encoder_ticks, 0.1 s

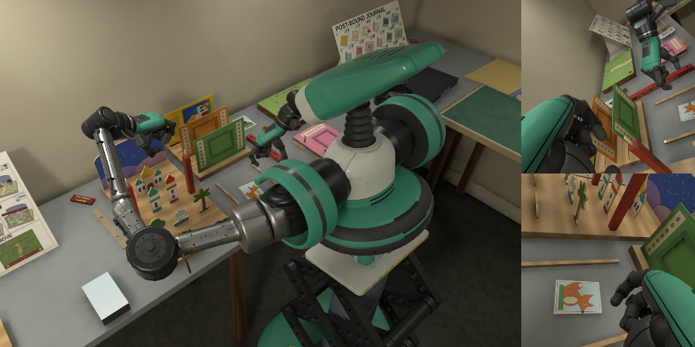R joints 80 49 -75 127 75 -63 28, 389 -11 81, -21 7 -97, 61 79 -8, 40, tips 15 9 115, 15 85 116, 7 44 74, -10 40 66, -22 39 59. L joints 83 77 -51 95 131 -82 -53, 477 290 261, 7 -25 -96, -23 94 -26, 17, tips 17 -24 107, 17 -69 108, 6 -43 74, -10 -41 66, -21 -39 60. Torso joints 193. Base. Camera -374 664 992, 56 -47 -68, -65 -76 0
2963,2605,1198,3489,2906,1326,2367,40,15,9,115,15,85,116,7,44,74,-10,40,66,-22,39,59,2997,2919,1472,3130,3539,1114,1441,17,17,-24,107,17,-69,108,6,-43,74,-10,-41,66,-21,-39,60,193,0,0,2048

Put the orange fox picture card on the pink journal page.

2982,2516,1162,3443,2898,1347,2243,40,15,9,116,15,84,116,7,44,74,-10,40,66,-21,39,59,2995,2920,1472,3130,3540,1115,1439,17,17,-24,107,17,-69,108,6,-43,73,-10,-41,66,-21,-39,60,194,0,0,2048
